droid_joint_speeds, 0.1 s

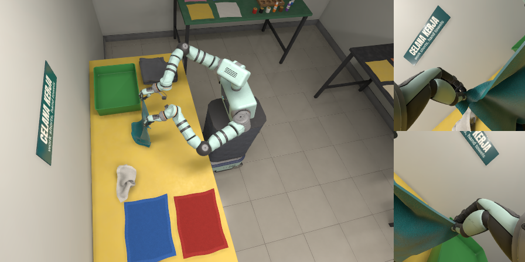R joints 119 52 -99 94 -154 70 -108, 684 -99 254, 45 -2 -89, 89 -4 45, 0, tips 13 32 104, 18 41 105, 3 40 106. L joints 84 43 -48 96 52 -96 93, 681 105 255, 49 3 -87, -87 -4 -49, 0, tips 11 -34 104, 18 -45 105, 3 -45 107. Torso joints 184. Base. Camera 671 890 1532, -20 -46 -87, -97 24 9

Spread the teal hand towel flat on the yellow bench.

[-0.04, 0.06, -0.08, 0.35, -0.13, 0.20, 0.20, 1.00, 0.000, 0.000, 0.000, 0.000, 0.000, 0.000, 0.000, 0.000, 0.000, -0.20, 0.06, 0.00, 0.35, 0.08, -0.25, 0.22, 1.00, 0.000, 0.000, 0.000, 0.000, 0.000, 0.000, 0.000, 0.000, 0.000, 0.002, 0.000, 0.000, 0.00]
